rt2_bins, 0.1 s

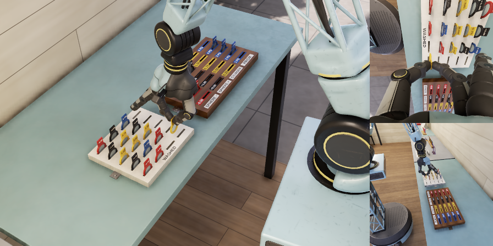R 523 -114 112, 11 -2 -99, 98 -14 11, 0, tips 0 -12 175, 30 109 169, 0 9 178, -30 109 169. Camera 69 738 996, 32 -65 -69, -91 -41 -4

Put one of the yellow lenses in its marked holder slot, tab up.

0 127 111 128 128 128 128 255 128 128 128 128 127 129 128 128 128 128 124 130
